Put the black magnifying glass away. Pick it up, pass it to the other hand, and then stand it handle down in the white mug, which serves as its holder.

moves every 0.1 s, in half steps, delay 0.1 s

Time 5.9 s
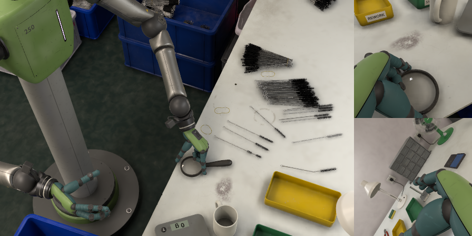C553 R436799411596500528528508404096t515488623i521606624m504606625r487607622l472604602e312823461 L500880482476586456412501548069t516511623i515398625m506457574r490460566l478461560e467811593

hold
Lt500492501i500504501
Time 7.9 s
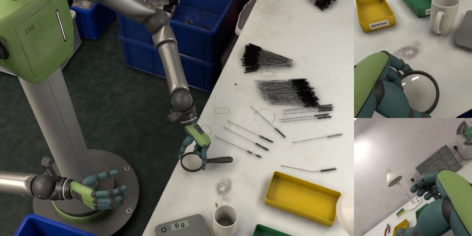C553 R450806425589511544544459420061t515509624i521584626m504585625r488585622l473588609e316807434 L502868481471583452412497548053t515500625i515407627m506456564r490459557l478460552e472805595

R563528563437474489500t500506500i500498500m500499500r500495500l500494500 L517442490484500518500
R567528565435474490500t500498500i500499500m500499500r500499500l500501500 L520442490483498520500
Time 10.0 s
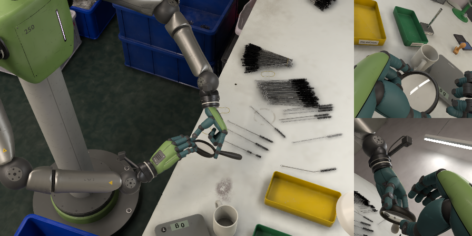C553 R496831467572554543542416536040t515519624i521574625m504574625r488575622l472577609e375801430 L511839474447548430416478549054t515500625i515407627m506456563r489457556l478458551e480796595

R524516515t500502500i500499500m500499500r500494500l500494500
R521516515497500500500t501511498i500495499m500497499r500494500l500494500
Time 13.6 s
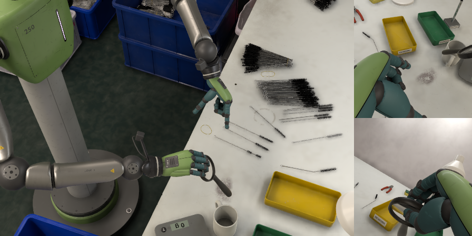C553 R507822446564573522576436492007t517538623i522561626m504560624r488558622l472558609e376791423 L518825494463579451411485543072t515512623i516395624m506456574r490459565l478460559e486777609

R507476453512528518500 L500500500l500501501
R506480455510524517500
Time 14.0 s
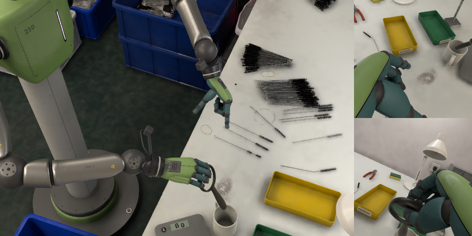C553 R508818436558580516580448471007t517538623i522560626m504560624r488558622l472558609e377783419 L518825494463579451411484543072t515512623i516395624m506456574r490460566l478461560e486777609

R505488476506514509500e511478495 Ll501500500
R502492484504510505500e507488497
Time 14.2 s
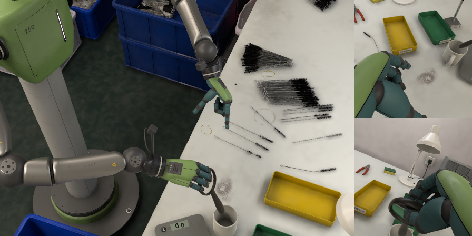C553 R508816433556582515580452464007t516538623i522560626m504560624r488558622l472558609e379779418 L518825494463579451411484543072t515512623i516395624m506456574r490460566l478461560e486777609

R500496493500504503500e503494500
hold
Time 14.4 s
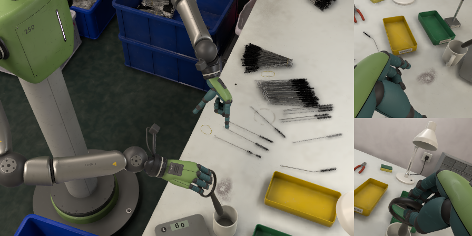C553 R509816431555583514580454461007t516538623i522560625m504560624r488558622l472558609e380778418 L518825494463579451411484543072t515512623i516395624m506456574r490460566l479461560e486777609

hold
R500498500
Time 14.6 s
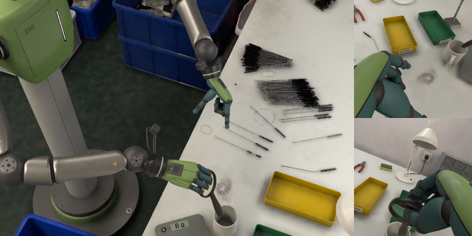C553 R509816431554583514580454462007t516538623i522560625m504560624r488558622l472558609e380777418 L518825494463579451411484543072t515512623i516395624m506456574r490460566l479461560e486777609

R502500501
R505512504498500496500
R508528506495500494500
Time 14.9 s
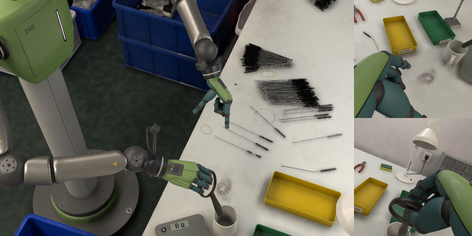C553 R509817431555582513580453462007t516538623i522560625m504560624r488558622l472558609e380779419 L518825494463579451411484543072t515512623i516395624m506456574r490460566l479461560e486777609

R512542504495500494500
R514552501495500494500
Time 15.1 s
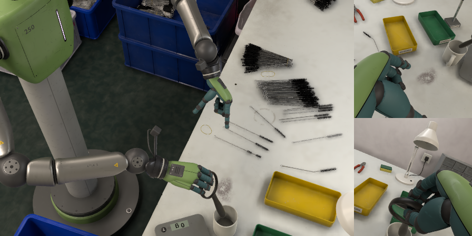C553 R510821432557581511579450463007t516538623i522560625m504560624r488558622l472558609e381783421 L518825494463579451411484543072t515512623i516395624m506456574r490460566l479461560e486777609

R514560501495500494500t498523489
R512560497
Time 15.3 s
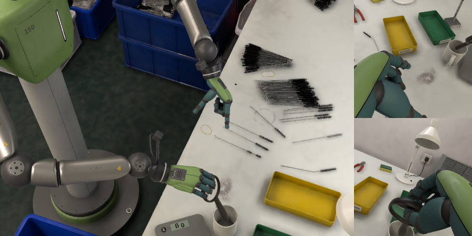C553 R512826432558581510578449464007t516538623i522560625m504560624r488558622l472558609e381786423 L518825494463579451411484543072t515512623i516395624m506456574r490460566l479461560e486777609

R511554495497500498500
R509548494
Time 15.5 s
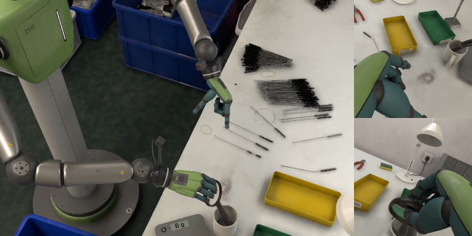C553 R513834431559580509577447465007t516538623i522560625m504560624r488558622l472558609e383793429 L518825494463579451411484543072t515512623i516395624m506456574r490460566l479461560e486777609

R508540496
R505530496
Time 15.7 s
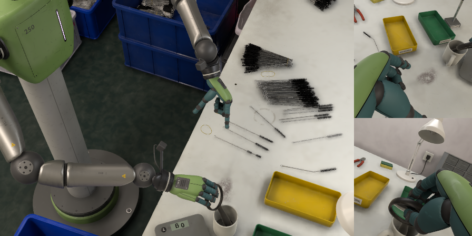C553 R514839430559580509577447465007t516538623i522560625m504560624r488558622l472558609e384796431 L518825494463579451411484543072t515512623i516395624m506456574r490460566l479461560e486777609

R504520498
R502512497
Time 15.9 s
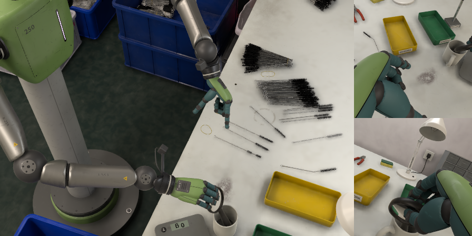C553 R515841430559580509577447465007t516538623i522560625m504560624r488558622l472558609e385797433 L518825494463579451411484543072t515512623i516395624m506456574r490460566l479461560e486777609

R501506498
hold
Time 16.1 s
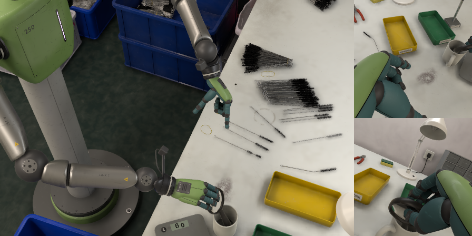C553 R515842430559580509577447465007t516538623i522560625m504560624r488558622l472558609e385798433 L518825494463579451411484543072t515512623i516395624m506456574r490460566l479461560e486777609

hold
R500504500t498517493i498486495m501496499r500496499
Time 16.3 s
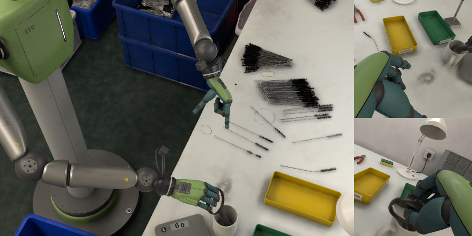C553 R515842430559580509577447465007t516538623i522560625m504560624r488558622l472558609e385798433 L518825494463579451411484543072t515512623i516395624m506456574r490460566l479461560e486777609

R500506500t499506498i499495498m500499499r500499500
Rt500499500i500501500m500501500r500501500l500501500
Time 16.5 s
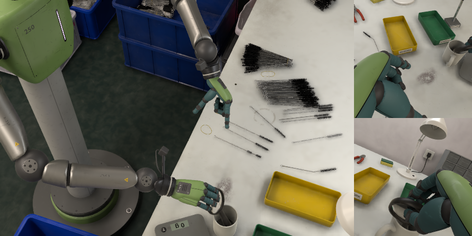C553 R515843430559580509577447465007t516538623i521560625m504560625r487559622l472558609e385798434 L518825494463579451411484543072t515512623i516395624m506456574r490460566l479461560e486777609

Rt500499500r500501500l500502500
R499500502t500499500i501502500m500502500r500502500l500503500
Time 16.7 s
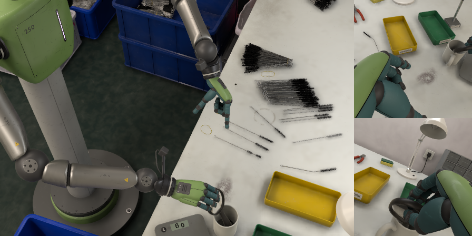C553 R515843430559580509577447465011t516536623i522562626m504561624r487560622l472559609e385798434 L518825494463579451411484543072t515512623i516395624m506456574r490460566l479461560e486777609

R498502503t500498500i501502500m500503500r500503500l500503500
R496502502t500494500i500506500m500506500r500507500l500507500
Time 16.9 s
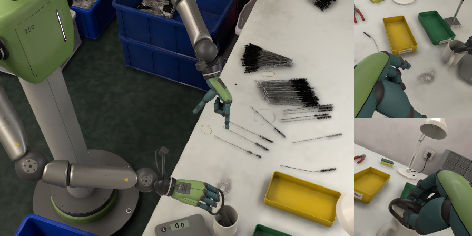C553 R515843430559580509577447465012t516535623i522562626m504562624r487560622l472561610e385798434 L518825494463579451411484543072t515512623i516395624m506456574r490460566l479461560e486777609

R493500503t499485501i500511500m500512501r500512500l499514500
R486488499t499477500i499515500m500515501r500516500l500517500
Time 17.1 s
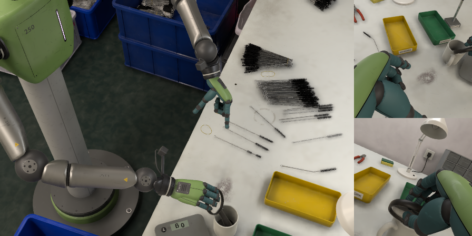C553 R514843430559580509577447465019t516532623i522565626m504565624r487564622l472564610e385799434 L518825494463579451411484543072t515512623i516395624m506456574r490460566l479461560e486777609

R477474498t499481501i499515500m500515501r501512500l501514500
R468456497t500489500r500511499l502509499e465478460
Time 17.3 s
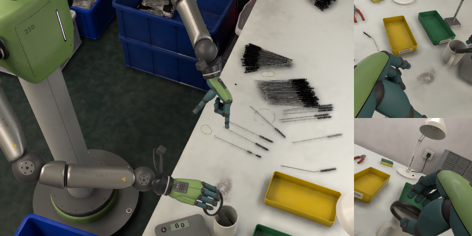C553 R512841430559580509577447465042t515518624i522575626m504575625r487574622l472576610e383799433 L518825494463579451411484543072t515512623i516395624m506456574r490460566l479461560e486777609

R464444496l501507499e459468454
R462440495e461464455
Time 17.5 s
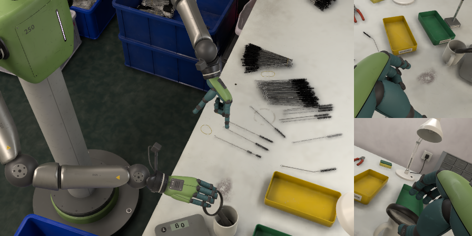C553 R507834430560580508577446465055t515511624i521582626m504582626r488581621l473582609e377795426 L518825494463579451411484543072t515512623i516395624m506456574r490460566l479461560e486777609

R465442494e465464460
R472448495e472468467
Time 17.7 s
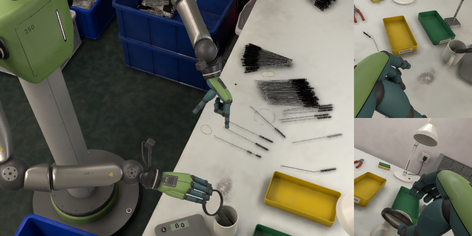C553 R504829429559580508577447465056t515511624i521582626m504582626r487582621l473584609e375793424 L518825494463579451411484543072t515512623i516395624m506456574r490460566l479461560e486777609

R478458496e479472475
R485468497e486478482
